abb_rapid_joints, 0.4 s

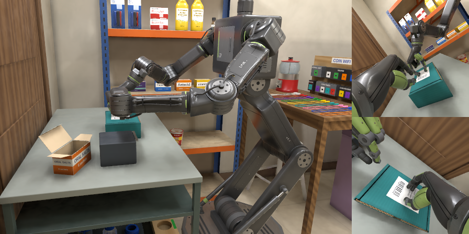R joints 47 19 -57 97 21 -83 58, 536 -43 81, 0 7 -100, 100 0 0, 26, tips 15 27 124, 24 69 125, 7 68 124, -10 41 61, -22 40 55. L joints 48 28 -43 57 130 -74 -89, 539 86 130, -1 -72 -70, -4 70 -72, 2, tips 15 -34 125, 16 -59 125, 7 -43 74, -10 -41 66, -22 -39 59. Torso joints 423. Base. Camera 593 1127 372, -24 -94 -26, -97 24 2
T_ROB_R: MoveAbsJ [47.3,19.5,-56.7,96.9,21.1,-83.4,57.8], vmax, fine, tool0;
T_ROB_R: g_MoveTo 26.4;
T_ROB_R: Set_thumb [15.4,27.0,123.9];
T_ROB_R: Set_index [23.6,68.9,125.3];
T_ROB_R: Set_middle [6.7,67.8,124.2];
T_ROB_R: Set_ring [-10.3,40.6,61.2];
T_ROB_R: Set_little [-21.6,40.1,55.5];
T_ROB_L: MoveAbsJ [47.8,28.0,-42.7,56.9,130.4,-74.4,-88.9], vmax, fine, tool0;
T_ROB_L: g_MoveTo 2.1;
T_ROB_L: Set_thumb [15.3,-34.3,124.8];
T_ROB_L: Set_index [15.6,-59.4,125.4];
T_ROB_L: Set_middle [6.5,-43.4,74.5];
T_ROB_L: Set_ring [-9.9,-40.7,66.3];
T_ROB_L: Set_little [-21.6,-39.5,59.3];
Set_torso [423.4];
Set_base [0.0,0.0,0.0];

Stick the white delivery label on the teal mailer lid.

T_ROB_R: MoveAbsJ [48.7,17.1,-58.1,95.7,20.7,-84.7,59.3], vmax, fine, tool0;
T_ROB_R: g_MoveTo 31.2;
T_ROB_R: Set_thumb [15.2,24.1,124.2];
T_ROB_R: Set_index [23.5,70.2,125.5];
T_ROB_R: Set_middle [6.7,70.3,125.6];
T_ROB_R: Set_ring [-10.1,40.6,64.7];
T_ROB_R: Set_little [-20.7,38.9,58.9];
T_ROB_L: MoveAbsJ [47.7,28.2,-42.7,57.5,130.4,-74.3,-88.7], vmax, fine, tool0;
T_ROB_L: Set_thumb [15.5,-34.1,124.8];
T_ROB_L: Set_index [15.6,-59.8,125.4];
T_ROB_L: Set_middle [6.2,-43.5,74.1];
T_ROB_L: Set_ring [-9.9,-40.7,66.5];
T_ROB_L: Set_little [-21.3,-39.4,59.0];
Set_base [-0.1,0.0,0.0];
